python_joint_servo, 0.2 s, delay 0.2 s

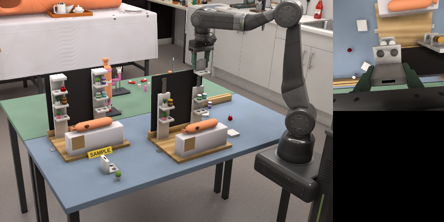R joints -33 22 69 0 89 -146, 492 205 1101, 0 0 -100, 2 100 0, 57. Torso joints 383. Base. Camera -827 1280 1607, 76 -52 -40, -55 -83 3
arm.servo_j([-0.582, 0.380, 1.209, -0.004, 1.550, -2.544])
arm.gripper.move(0.057)
torso.move(0.383)
base.move(0.000, 0.000, 0.000)

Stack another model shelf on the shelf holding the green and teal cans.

arm.servo_j([-0.581, 0.381, 1.223, -0.004, 1.534, -2.546])
arm.gripper.move(0.049)
